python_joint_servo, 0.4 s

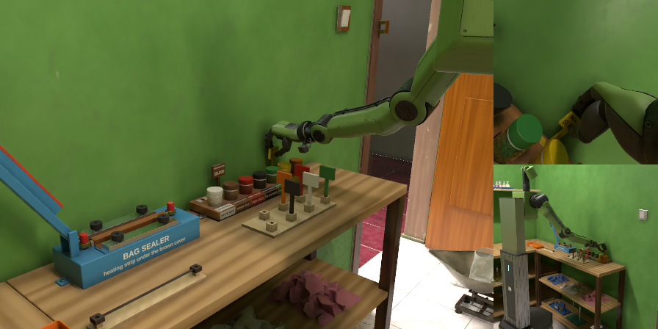R joints 24 23 44 0 6, 659 -440 902, 50 -32 -81, 84 -3 54, 12, tips 14 33 124, 24 59 125, 6 60 126, -10 43 56. Torso joints 854. Base. Camera -20 845 1320, 49 -81 -30, -85 -52 1
arm.servo_j([0.421, 0.398, 0.776, -0.007, 0.110])
arm.gripper.move(0.012)
arm.move_thumb(0.014, 0.033, 0.124)
arm.move_index(0.024, 0.059, 0.125)
arm.move_middle(0.006, 0.060, 0.126)
arm.move_ring(-0.010, 0.043, 0.056)
torso.move(0.854)
base.move(0.000, 0.000, 0.000)

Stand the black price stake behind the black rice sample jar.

arm.servo_j([0.356, 0.418, 0.961, -0.137, 0.126])
arm.gripper.move(0.021)
arm.move_thumb(0.015, 0.028, 0.124)
arm.move_index(0.024, 0.066, 0.125)
arm.move_middle(0.006, 0.066, 0.125)
arm.move_ring(-0.010, 0.040, 0.063)
